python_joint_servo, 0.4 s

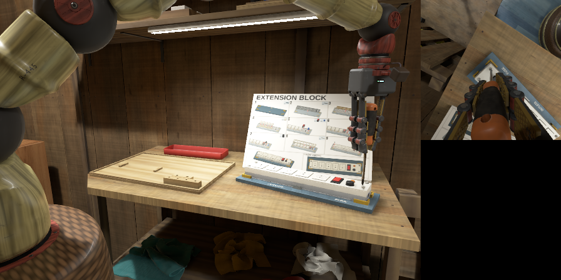R joints 29 44 12 50 0 74 -80, 713 -376 965, 0 1 -100, -78 63 1, 27. Torso joints 140. Base. Camera -48 -530 1130, 74 64 -21, 65 -76 -2
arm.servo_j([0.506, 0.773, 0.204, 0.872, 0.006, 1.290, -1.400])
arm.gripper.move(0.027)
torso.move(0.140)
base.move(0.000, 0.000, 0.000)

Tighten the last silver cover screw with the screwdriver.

arm.servo_j([0.506, 0.762, 0.210, 0.884, 0.004, 1.283, -2.125])
arm.gripper.move(0.000)
